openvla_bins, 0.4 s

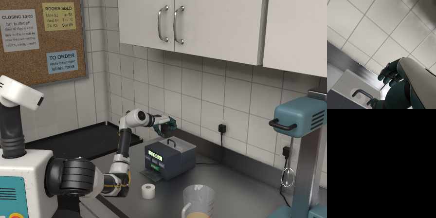R 14 107 1647, 38 72 58, 65 -66 38, 40, tips 15 19 125, 21 74 125, 4 75 125, -12 75 122, -27 77 109. Camera 840, 0 -95 -32

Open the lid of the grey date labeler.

132 137 136 128 128 128 78 128 133 128 128 124 128 128 125 128 128 124 128 128 122 128
